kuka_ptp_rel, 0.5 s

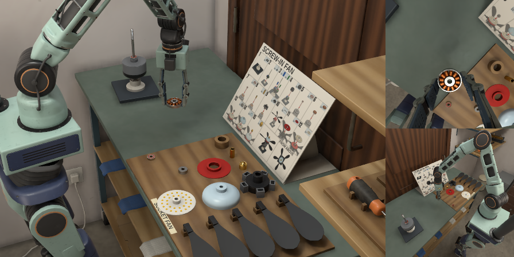R joints 23 36 39 113 -34 42 -13, 472 63 147, 0 -1 -100, 76 -65 1, 54. Torso joints 436. Base. Camera -299 -1432 1122, 41 73 -54, 87 -49 -1

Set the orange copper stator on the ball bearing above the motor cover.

PTP_REL {A1 -12.03, A2 -0.06, A3 6.11, A4 -10.37, A5 2.12, A6 11.85, A7 -1.48}
GRIP(44.7)
